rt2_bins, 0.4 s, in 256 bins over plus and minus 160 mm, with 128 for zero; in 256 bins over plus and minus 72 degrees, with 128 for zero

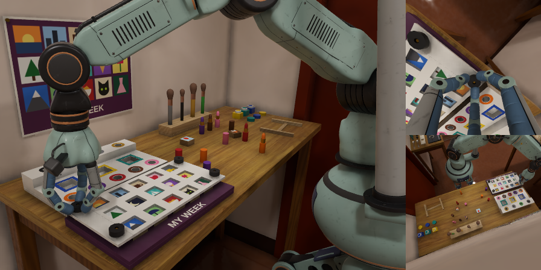R 363 504 55, 0 1 -100, 99 15 0, 18, tips 0 -16 146, 18 4 146, -13 11 146. Base. Camera -95 795 370, 51 -79 -33, -83 -55 4

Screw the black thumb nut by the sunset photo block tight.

0 128 128 128 128 128 109 251 129 128 128 127 129 127 127 126 127 128 128 128
